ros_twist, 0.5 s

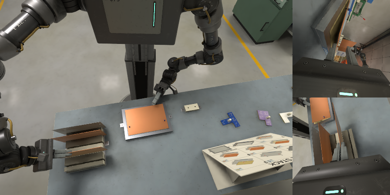R 578 -271 1009, -24 58 -78, 97 21 -14, 1. L 249 98 877, 87 -46 -15, 19 4 98, 31. Base. Camera 711 63 1717, -51 -1 -86, -3 100 0

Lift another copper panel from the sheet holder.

right_twist: {linear: {x: -0.002, y: 0.120, z: 0.191}, angular: {x: -0.01, y: 0.03, z: -0.01}}
right_gripper: {position: 0.000}
left_twist: {linear: {x: 0.014, y: 0.019, z: 0.081}, angular: {x: 0.02, y: -0.41, z: -0.19}}
left_gripper: {position: 0.034}
cmd_vel: {linear: {x: 0.000, y: 0.000}, angular: {z: 0.000}}
